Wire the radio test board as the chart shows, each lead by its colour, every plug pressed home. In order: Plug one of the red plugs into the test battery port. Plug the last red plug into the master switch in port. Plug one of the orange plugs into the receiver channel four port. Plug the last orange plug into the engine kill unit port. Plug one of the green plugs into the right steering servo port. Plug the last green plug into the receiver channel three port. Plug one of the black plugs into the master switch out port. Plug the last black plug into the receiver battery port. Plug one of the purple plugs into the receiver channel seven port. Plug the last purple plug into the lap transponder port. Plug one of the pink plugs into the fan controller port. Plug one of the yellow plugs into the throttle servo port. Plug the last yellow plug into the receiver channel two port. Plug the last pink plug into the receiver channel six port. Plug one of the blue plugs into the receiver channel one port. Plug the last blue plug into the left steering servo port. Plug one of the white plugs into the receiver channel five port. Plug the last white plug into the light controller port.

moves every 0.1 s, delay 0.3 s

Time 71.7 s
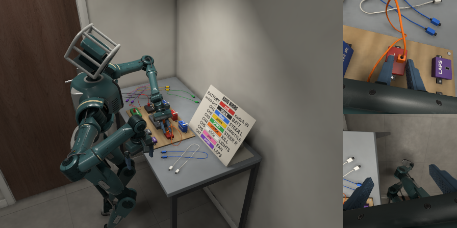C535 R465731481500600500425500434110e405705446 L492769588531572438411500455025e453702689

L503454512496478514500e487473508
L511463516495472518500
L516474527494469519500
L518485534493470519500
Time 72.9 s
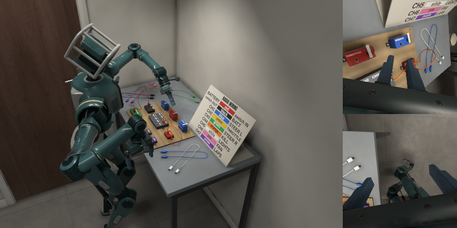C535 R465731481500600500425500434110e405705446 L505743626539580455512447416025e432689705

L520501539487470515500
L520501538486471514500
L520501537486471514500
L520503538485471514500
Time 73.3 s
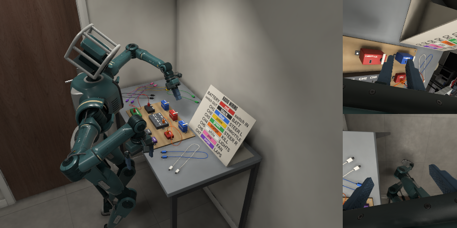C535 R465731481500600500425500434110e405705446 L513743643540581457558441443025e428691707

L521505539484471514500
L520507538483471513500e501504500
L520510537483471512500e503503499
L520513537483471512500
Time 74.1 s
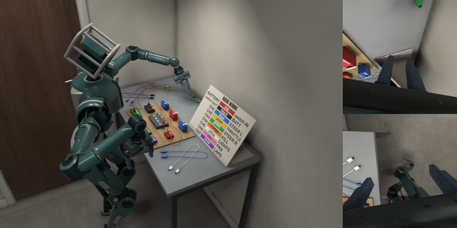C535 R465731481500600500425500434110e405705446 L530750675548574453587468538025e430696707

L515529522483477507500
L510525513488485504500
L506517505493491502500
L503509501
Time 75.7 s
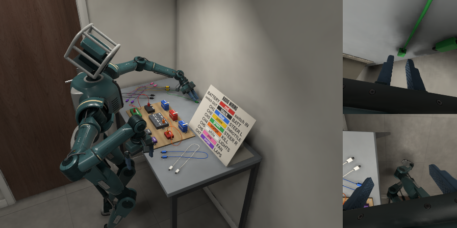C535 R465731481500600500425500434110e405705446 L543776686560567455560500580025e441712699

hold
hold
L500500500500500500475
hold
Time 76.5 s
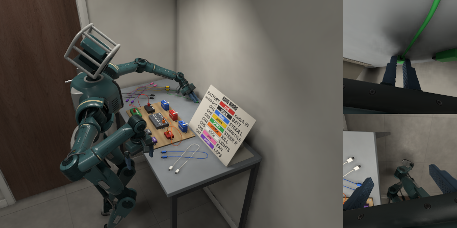C535 R465731481500600500425500434110e405705446 L543777686560567455560500580013e441713699

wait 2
L499492500501501499500
L497483500502503498500
L495468498506508495500
L492456495511515492500
L491448489516522489500
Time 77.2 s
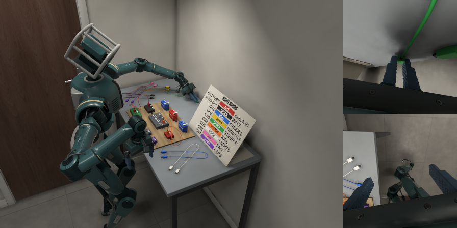C535 R465731481500600500425500434110e405705446 L542774686560566455561498579013e440711700

L491448485519525487500
L492450481519526486500
L491450477519527485500
L490454473518528485500
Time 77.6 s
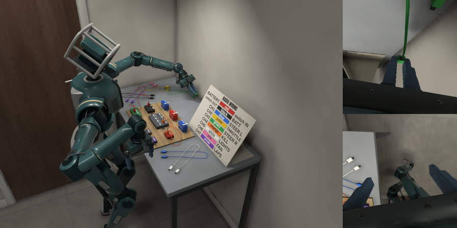C535 R465731481500600500425500434110e405705446 L538751680557568453580468551013e434701705

L488458469517528485500e495483501
L486463463517528485500
L484470459517527485500
L483478455516527484500
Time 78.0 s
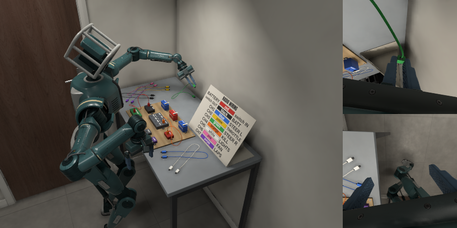C535 R465731481500600500425500434110e405705446 L534734670552569450583444510013e431693706

L482485452516528484500
L481490450515528484500
L481491448515528483500
L481491449515528483500e511491492
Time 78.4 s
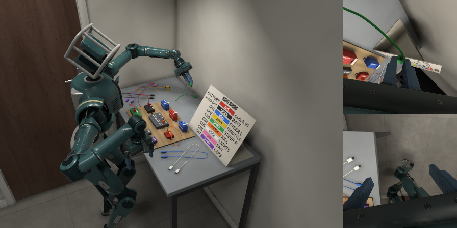C535 R465731481500600500425500434110e405705446 L527723651548571448562431463013e431689705

L482491450514528483500e513489490
L482491449514528483500
L482490449513528483500
L483491450513528483500
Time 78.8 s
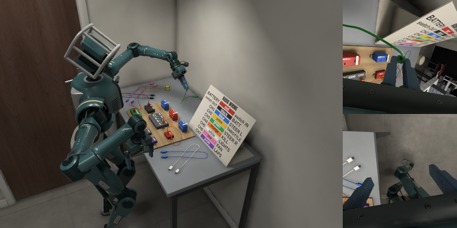C535 R465731481500600500425500434110e405705446 L518719626543572445515434426013e435686702

L484495452513529482500
L491510469512529482500
L498527490511528482500
L504540506511528482500
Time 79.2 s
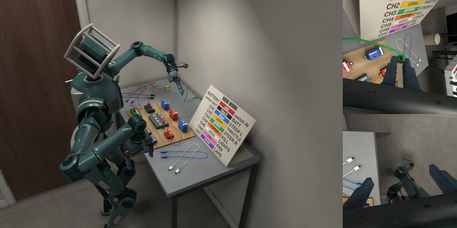C535 R465731481500600500425500434110e405705446 L512717605538573443466454418013e443682696

L506548512511529482500e501524504
L505554508511528482500
L503555501509526482500
L502551497507519487500
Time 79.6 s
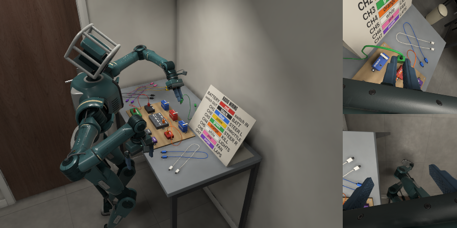C535 R465731481500600500425500434110e405705446 L513734607532574441426481436013e446691696

L502544496504512492500
L501531496
L500518498
L500507500
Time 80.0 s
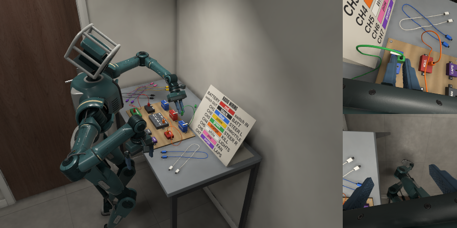C535 R465731481500600500425500434110e405705446 L514753606530574440411499454013e448702694

L500502500500500500500
hold
hold
hold
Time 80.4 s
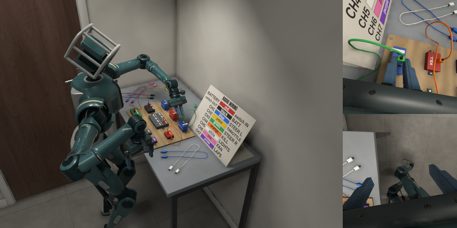C535 R465731481500600500425500434110e405705446 L514758606530574440411500455013e449704694

L497503502501500499500
L494507503
L496508502
L498508501
L500508500
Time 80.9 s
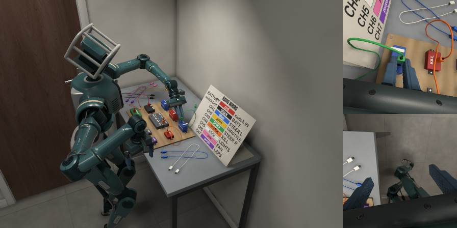C535 R465731481500600500425500434110e405705446 L513760607531574440411501455013e448704694

L500507500
L500508500
L500509499
L500510500
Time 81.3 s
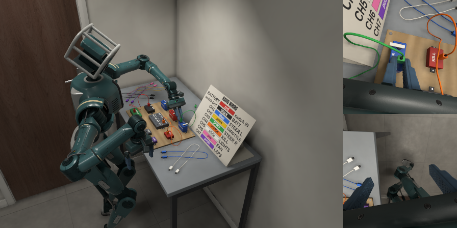C535 R465731481500600500425500434110e405705446 L513762607531574440411501455013e447705694

L500510500
L500511500
L500509499
L500510500
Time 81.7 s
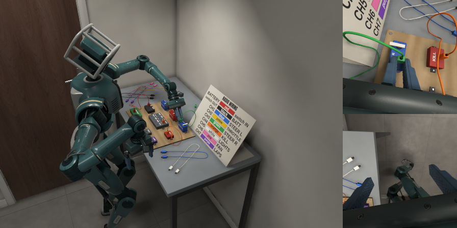C535 R465731481500600500425500434110e405705446 L513764607531573440411501455013e447706695

L500511500
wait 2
L501502500501500501500
L500503500501500502500
hold
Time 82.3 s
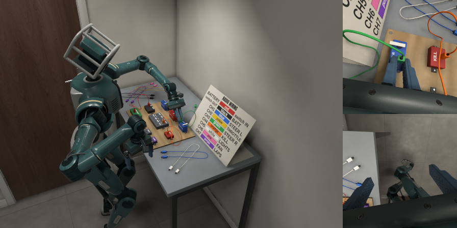C535 R464731481500600500425500434110e405705446 L513764607532573439411502455013e447707695

hold
hold
L500500500500500500500
hold
hold
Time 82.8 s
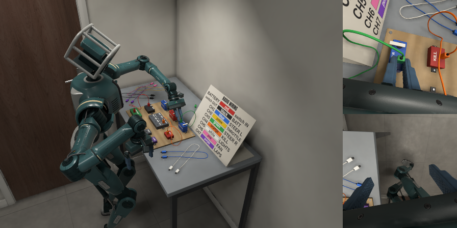C535 R465731481500600500425500434110e405705446 L513764607531574440410501455013e447707694

hold
L500500500500500500512
hold
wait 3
L498498504
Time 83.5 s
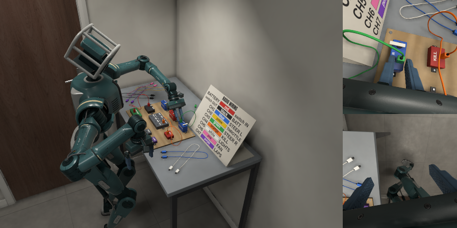C535 R465731481500600500425500434110e405705446 L513764607531574440410501455025e447707694

L495495510501500501500
L491484519
L490471527501500500500
L499463531507502499500
L512462531516505499500
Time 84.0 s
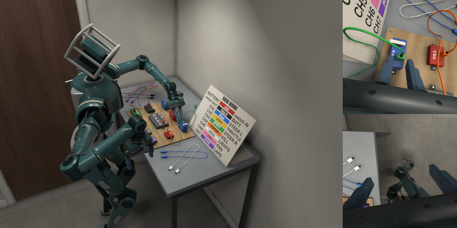C535 R465731481500600500425500434110e405705446 L511761611530574440410500455025e444705698

L523471537523507500500
L528483545527508501500
L530493551529510502500e519477481
L531499553529510503500
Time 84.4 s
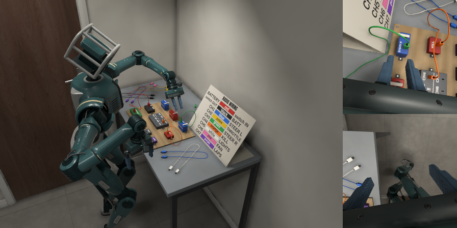C535 R465731481500600500425500434110e405705446 L513747623529582451409508460025e442696699

L530505551528510504500
L530511551528511505500
L528519550528511507500
L526528547528511508500
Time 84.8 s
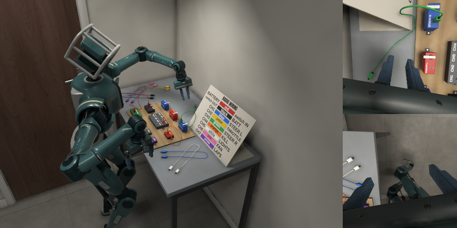C535 R465731481500600500425500434110e405705446 L525744644520597484404517478025e451689691

L522535538526511508500
L518539531523510509500
L511534520517507507500
L505524510510504503500
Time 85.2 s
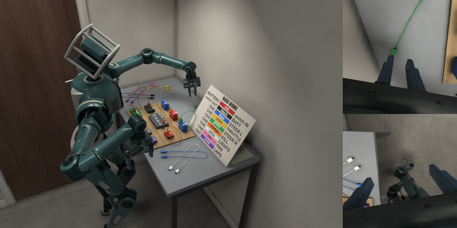C535 R465731481500600500425500434110e405705446 L535753665509598520400510500025e462692677

L502513503
hold
L500501500501500500500
L500500500
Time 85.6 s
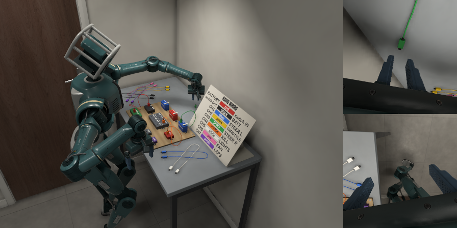C535 R465731481500600500425500434110e405705446 L539765672504592539400500509025e466698669

hold
hold
L500506499
L500513498
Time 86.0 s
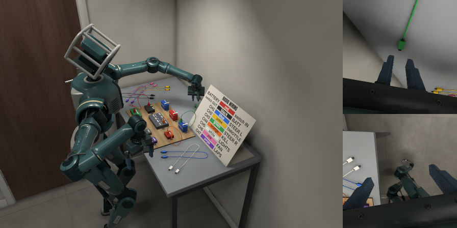C535 R465731481500600500425500434110e405705446 L539766672504592540400500509025e467698668

L500520498500501500500
L500523498
L500521499500501500500
L500516499
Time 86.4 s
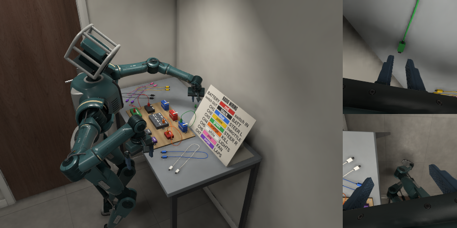C535 R465731481500600500425500434110e405705446 L539769672504592540400500510025e467701667

L501510500
L500506500
L500502500
hold
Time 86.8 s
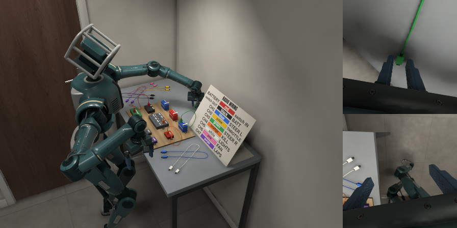C535 R465731481500600500425500434110e405705446 L539777671504592540401500511025e468705666

L500500500500500500475
hold
hold
hold
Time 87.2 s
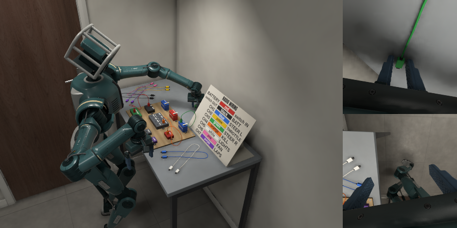C535 R465731481500600500425500434110e405705446 L540778671504592540401500511025e468706666

hold
hold
L499493499
L498485496498500500500
L493474488490502501500
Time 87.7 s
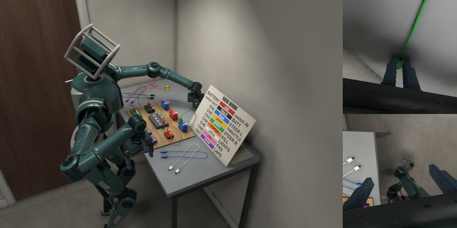C535 R465731481500600500425500434110e405705446 L540778671504592540401500511013e468706666

L486466478481504503500
L481463471474504503500
L477465466468503503500
L474467462466501502500e476494535
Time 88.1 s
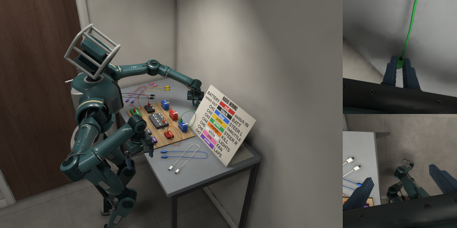C535 R465731481500600500425500434110e405705446 L536768666504596527401500514013e464699673

L472469460466499501500e473498534
L470469458465496500500
L469471459466494499500
L466471460467491499500
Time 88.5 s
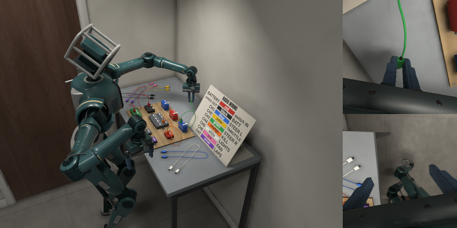C535 R465731481500600500425500434110e405705446 L528756652503599486401505515013e454696688

L463472463469489499500
L458475470471487499500
L452481479473486499500
L449498488474485500500
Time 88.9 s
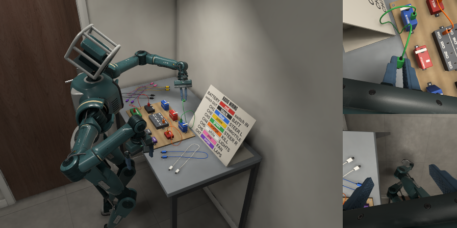C535 R465731481500600500425500434110e405705446 L514743635510582443401512501013e439700701

L450517494476484501500
L458534490480483502500
L469542484484484503500
L482543483489489502500e493512500
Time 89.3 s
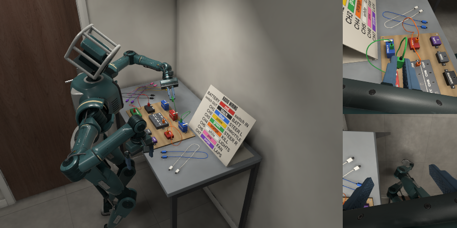C535 R465731481500600500425500434110e405705446 L494739627526555420404510475013e414706712

L492539487495494501500
L498527492
L500515496
L500506499
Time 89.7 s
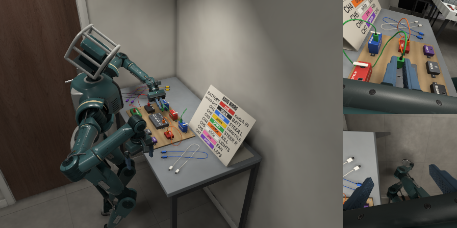C535 R465731481500600500425500434110e405705446 L483756621541538417410500456013e408711713

hold
hold
hold
L499502500
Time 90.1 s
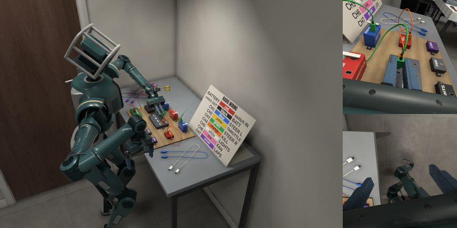C535 R465731481500600500425500434110e405705446 L483762620542539418411500455013e409714712

L498506499499500500500
L497509499
L498509499
L499507500
L500507500
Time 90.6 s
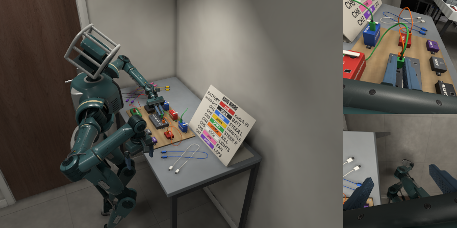C535 R465731481500600500425500434110e405705446 L482764619541538417411500455013e409715712

L500507500
L500507500
L501508500
L501508500
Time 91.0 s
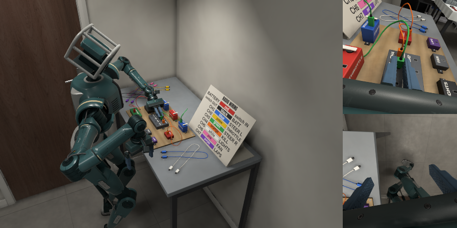C535 R465731481500600500425500434110e405705446 L482766619542537417411500455013e408717712

L501508500
L500506500
L500507500
L500508500
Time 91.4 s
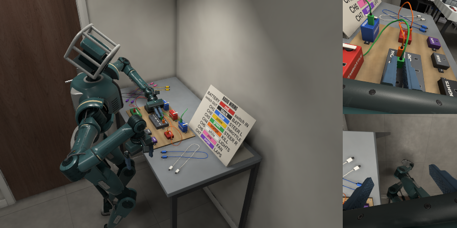C535 R465731481500600500425500434110e405705446 L482768619541537417410500455013e409718712

hold
hold
L501501500501500501500
hold
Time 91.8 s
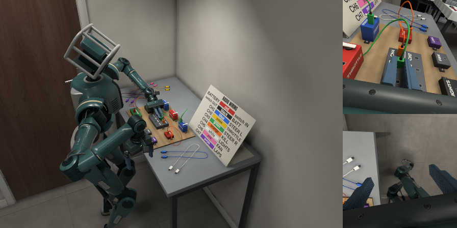C535 R464731481500600500425500434110e405705446 L482768619542537417410501455013e408718712

L501501500501500501500
hold
hold
L501501500500500500512
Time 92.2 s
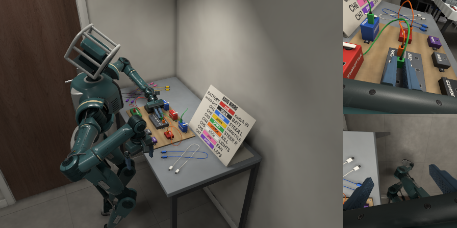C535 R465731481500600500425500434110e405705446 L482768619541537417410500456013e409717712

hold
hold
hold
L499498501
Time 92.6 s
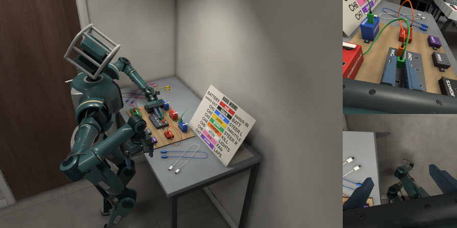C535 R465731481500600500425500434110e405705446 L482768619541538417410500456023e409718712

L498494504
L496487508
L496476512501500501500
L496468515503500501500
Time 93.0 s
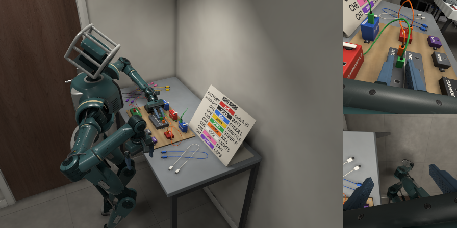C535 R465731481500600500425500434110e405705446 L482767620541538417410500456025e408717712

L497469512507501503500
L498474508511501506500
L500475507515500508500
L501475507518499509500
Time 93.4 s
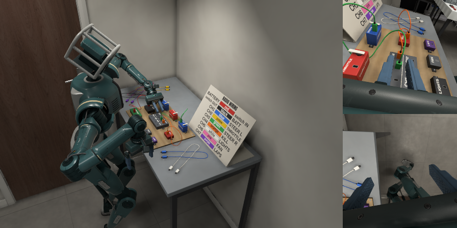C535 R465731481500600500425500434110e405705446 L480756625540543419410500456025e402708714

L502469508523499511500
L503463509526500512500
L505460509527500513500
L504462507525499512500e549475485
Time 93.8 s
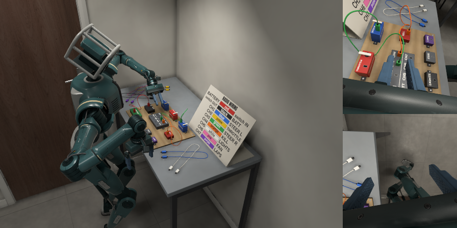C535 R465731481500600500425500434110e405705446 L480744628532567434410500456025e406703714

L503470504520499509500
L501481502513500506500
L500492501
L500498500501501502500
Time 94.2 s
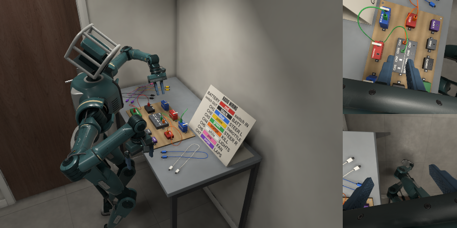C535 R465731481500600500425500434110e405705446 L481727632519591464411501455025e424694709

hold
L500500499500500500500
hold
L500500500
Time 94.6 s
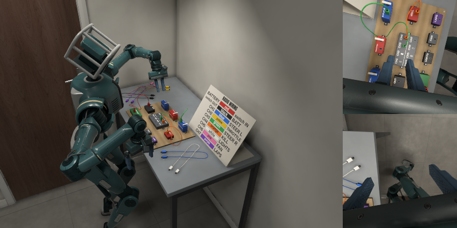C535 R465731481500600500425500434110e405705446 L481726632516593467410500456025e427692708

hold
B500496506
B501490516
B503482528
B504476538
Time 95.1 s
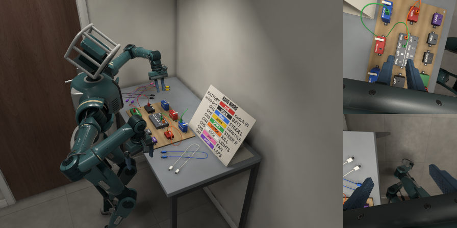C535 R465731481500600500426500433110e406705445 L481726632517593467411500455025e426692707

B505471546
B506468552
B506466555
B506467554
